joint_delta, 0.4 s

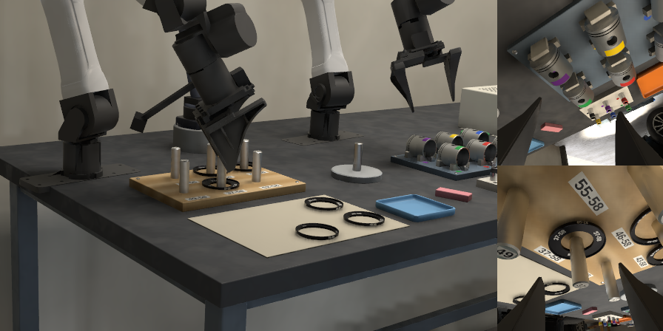R joints 20 -18 136 38 71 -34, 286 -182 61, 26 44 -86, -86 51 0, 75. L joints 7 -20 124 48 91 -41, 328 300 122, 47 -4 -88, 66 68 32, 75. Camera 1238 -1016 361, -71 66 -24, 67 74 5

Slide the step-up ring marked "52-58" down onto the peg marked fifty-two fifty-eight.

R549452449598503502500
